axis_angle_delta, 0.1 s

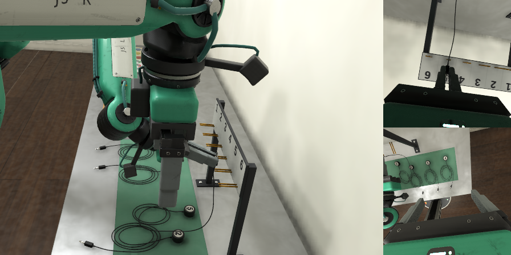R 490 -307 386, 0 0 -100, 0 -100 0, 110. L 614 -75 238, 91 0 -43, 0 100 0, 8. Camera 446 -682 657, 17 86 -49, 99 -13 11

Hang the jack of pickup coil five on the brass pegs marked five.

right position: 0.0 0.0 0.0; rotation: -0.63 -0.78 0.00 0.1
left position: 1.6 0.0 -0.1; rotation: -0.63 -0.62 -0.48 0.1; gripper: 0.0
